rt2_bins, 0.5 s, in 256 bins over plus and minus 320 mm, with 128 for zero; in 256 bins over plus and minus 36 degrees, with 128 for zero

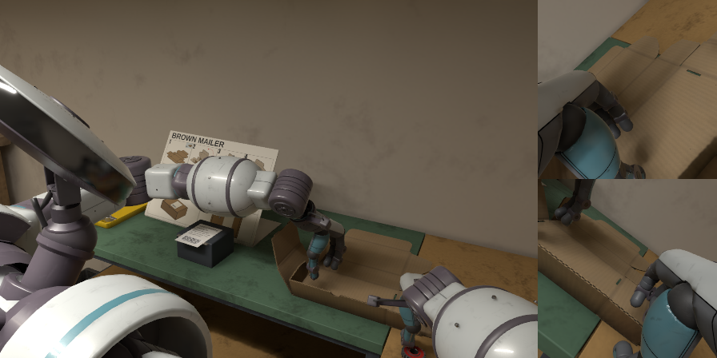R 706 -340 872, 26 9 -96, 91 31 28, 33, tips 24 21 137, 24 95 139, 8 54 93. L 753 -110 899, 0 0 -100, -99 17 0, 49, tips 21 -23 153, 29 -93 155, 6 -93 154. Base. Camera -108 -528 1470, 77 53 -34, 58 -82 3

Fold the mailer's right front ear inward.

0 130 128 126 128 128 128 184 128 128 128 128 128 128 128 128 128 128 128 118 128 128 128 148 128 128 128 128 128 128 128 128 128 128 128 128
